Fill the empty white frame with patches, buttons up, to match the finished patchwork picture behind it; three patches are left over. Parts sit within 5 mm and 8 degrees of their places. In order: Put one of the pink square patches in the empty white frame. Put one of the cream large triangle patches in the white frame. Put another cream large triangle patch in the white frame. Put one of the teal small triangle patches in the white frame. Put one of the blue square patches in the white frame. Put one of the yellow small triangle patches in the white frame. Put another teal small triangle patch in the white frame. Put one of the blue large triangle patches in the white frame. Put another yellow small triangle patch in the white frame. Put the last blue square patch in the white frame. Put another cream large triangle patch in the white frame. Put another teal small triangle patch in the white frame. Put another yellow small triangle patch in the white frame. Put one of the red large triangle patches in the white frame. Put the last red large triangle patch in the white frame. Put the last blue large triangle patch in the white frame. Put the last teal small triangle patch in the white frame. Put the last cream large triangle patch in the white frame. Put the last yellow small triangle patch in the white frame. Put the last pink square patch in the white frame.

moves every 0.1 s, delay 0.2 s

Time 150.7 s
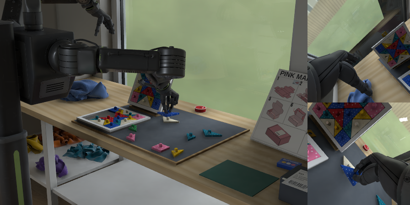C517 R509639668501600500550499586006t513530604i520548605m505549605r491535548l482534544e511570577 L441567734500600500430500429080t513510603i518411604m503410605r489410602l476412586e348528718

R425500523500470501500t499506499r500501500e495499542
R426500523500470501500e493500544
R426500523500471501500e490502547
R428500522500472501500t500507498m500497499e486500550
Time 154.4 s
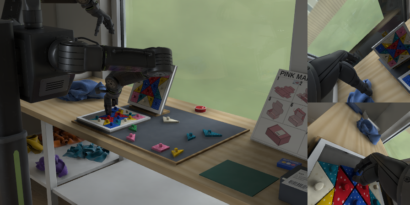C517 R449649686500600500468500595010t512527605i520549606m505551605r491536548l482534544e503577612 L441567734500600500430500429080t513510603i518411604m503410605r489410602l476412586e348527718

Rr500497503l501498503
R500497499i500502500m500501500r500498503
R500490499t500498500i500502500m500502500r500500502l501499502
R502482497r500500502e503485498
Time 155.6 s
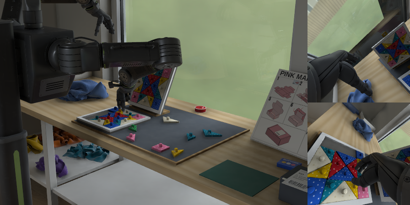C517 R466639674500600501469499595022t512522605i520556606m505557605r492534555l482532549e509566596 L441567734500600500430500429080t513510603i518411604m503410605r489410602l476412586e348527718

R559500460500502500500e500498446
R560500460
R560500460
R559500460499501499500
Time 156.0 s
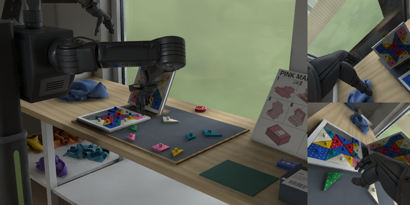C517 R488639660500600501471499596022t512522605i520556606m505557605r492534555l482533550e511562576 L441567734500600500430500429080t513510603i518411604m503410605r489410602l476412586e348527718

R559501459
R559502460499501500500
R559504460500501500500e493510477
R556506461e494506483
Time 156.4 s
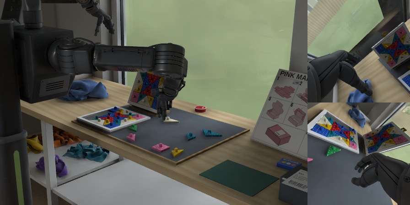C517 R509639646500600500472500596022t512522605i520556606m505557605r492534555l482533550e509565559 L441567734500600500430500429080t513510603i518411604m503410605r489410602l476412586e348527718

R548506466500501499500
R538506474
R525505483
R515504489
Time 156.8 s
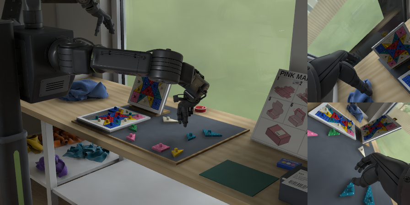C517 R529642634499600501473499596022t512522605i520556606m505557605r492534555l482533550e507568552 L441567734500600500430500429080t513510603i518411604m503410605r489410602l476412586e348527718

hold
R502501498
hold
hold
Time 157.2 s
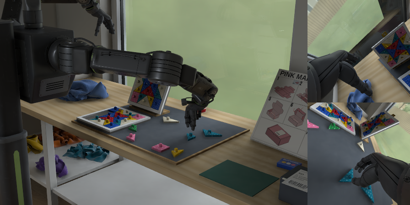C517 R534643630500600501474499596022t512522605i520556606m505557605r492534555l482533550e506569551 L441567734500600500430500429080t513510603i518411604m503410605r489410602l476412586e348527718

hold
hold
hold
R498498500
hold
R498499500
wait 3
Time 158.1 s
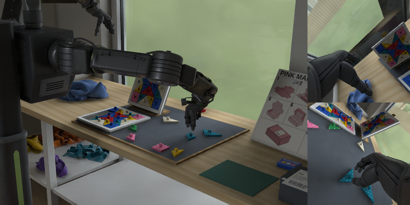C517 R534643630500600500474500596022t512522605i520556606m505557605r492534555l482533550e506569551 L441567734500600500430500429080t513510603i518411604m503410605r489410602l476412586e348527718

R499506500
R499512499
R499515499
R499514499t501504500i500496500m500497500
R499511500t501506500i500494500m500495500
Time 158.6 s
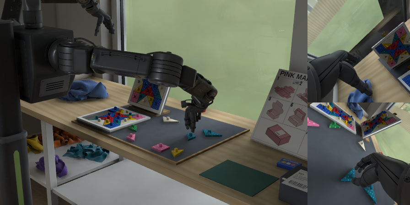C517 R534646630500600500474500596022t512522605i520556606m505557605r492534555l482533550e507570552 L441567734500600500430500429080t513510603i518411604m503410605r489410602l476412586e348527718

R499507500i500494500m500495500
R499504500t500506500i500494500m500495500
Rt500505500i500494500m500495500
Rt500505500i500494500m500495500
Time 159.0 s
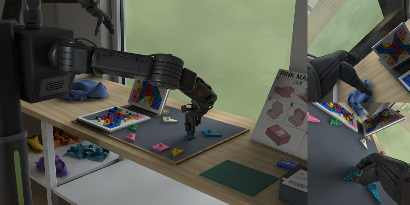C517 R534650630500600500474500596012t513527605i520551606m505552605r492534555l482533550e507572553 L441567734500600500430500429080t513510603i518411604m503410605r489410602l476412586e348527718

Rt500503499i500498499m500499499
Rt501508497i499497498m500498498r500500499l500500499
Rt501509497i499497498m500497498r500500497l500500498
Rt501509497i499495498m500495498l501500498
